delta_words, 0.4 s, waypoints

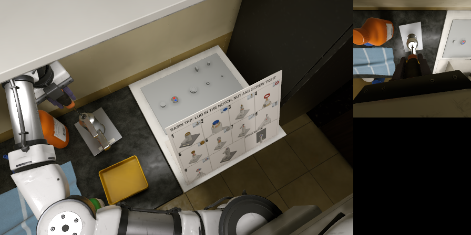R -334 585 300, 2 100 -1, 75 -1 66, 31. Base. Camera 871, -1 92 38, 100 1 0

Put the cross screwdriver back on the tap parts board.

R left 1 down 3 cw 4 close 9 B500500500
